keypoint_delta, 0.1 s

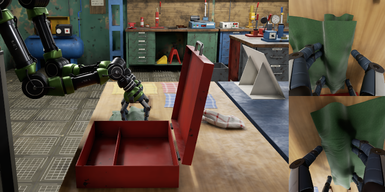R -39 519 1473, 8 100 0, -100 8 2, 75, tips 0 -46 145, 12 46 147, -12 46 147. L -44 518 1605, 8 100 0, 100 -8 -2, 76, tips 0 46 145, 12 -46 147, -12 -46 146. Base. Camera 545, 0 27 96, 100 0 0

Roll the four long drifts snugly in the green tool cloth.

R511504500487509500476495501t500497500i500502500m500502500 L510505500488508499479494499t500503500i500498500m500499500 B500500500
